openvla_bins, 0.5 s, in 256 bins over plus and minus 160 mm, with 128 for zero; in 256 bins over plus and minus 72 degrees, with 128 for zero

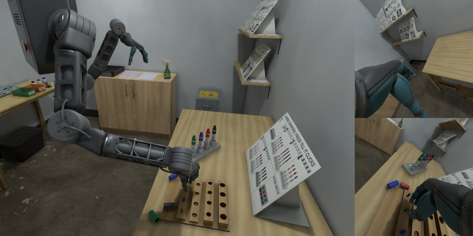R 39 264 824, -1 89 45, 42 -40 81, 18, tips 15 30 124, 24 63 125, 7 64 125, -10 40 66. L -235 -337 1228, -2 90 44, -76 28 -59, 96, tips 15 12 123, 21 -106 124, 4 -106 125, -13 -107 122. Camera 669, 2 -90 -44

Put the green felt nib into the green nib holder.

126 140 134 127 128 128 47 128 128 128 128 128 128 128 128 128 128 128 128 128 128 128 128 128 128 255 128 128 128 128 128 128 128 128 128 128 128 128
